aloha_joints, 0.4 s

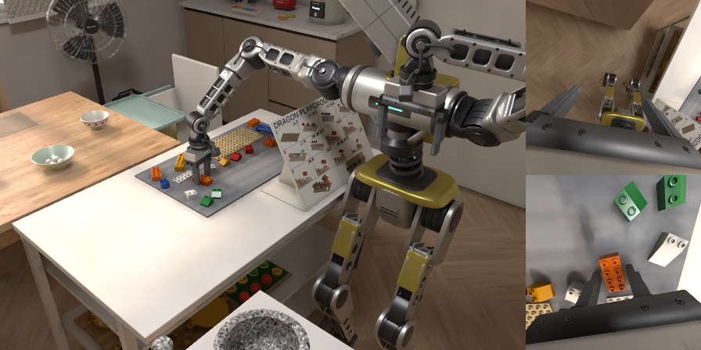R joints 45 98 -89 87 -79 47 -114, 236 -595 27, 0 0 -100, 99 15 0, 44. L joints 144 42 -103 112 135 -98 69, 309 147 446, 0 0 -100, 0 -100 0, 110. Torso joints 409. Base. Camera 1193 533 924, -64 -57 -52, -66 75 -1
[2.508, 0.727, -1.794, 1.951, 2.362, -1.711, 1.200, 1.00, 0.781, 1.712, -1.547, 1.520, -1.386, 0.822, -1.988, 0.40, 0.409, 0.000, 0.000, 0.000]

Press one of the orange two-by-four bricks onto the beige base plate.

[2.508, 0.727, -1.794, 1.951, 2.362, -1.711, 1.200, 1.00, 0.780, 1.711, -1.548, 1.519, -1.387, 0.820, -1.987, 0.00, 0.409, 0.000, 0.000, 0.000]
